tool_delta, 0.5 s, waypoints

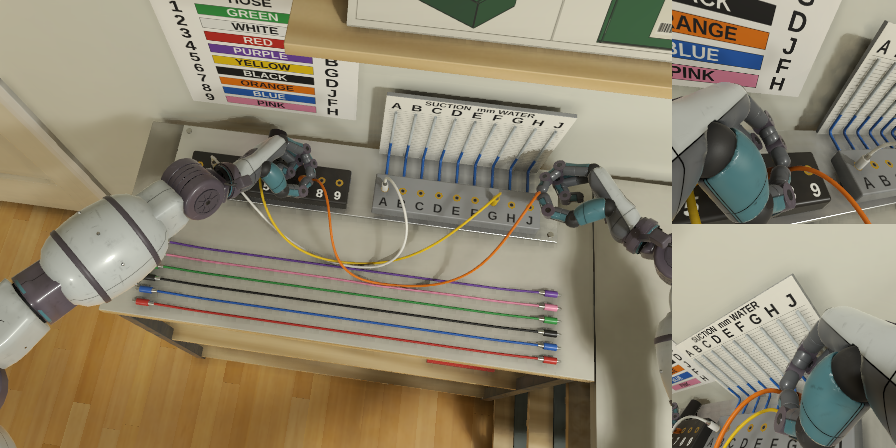R 357 956 410, -91 39 14, 15 0 99, 0, tips 22 49 134, 27 66 136, 9 56 78. L -56 1025 471, 73 67 -15, -14 -6 -99, 0, tips 24 -48 134, 29 -65 136, 9 -56 78. Base. Camera 1094, -1 94 35, 100 1 0

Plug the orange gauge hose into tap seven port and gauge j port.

R500500500500500500500t503512493i502490494m500500500 L496493490502509503501t502488493i501511493m500500500
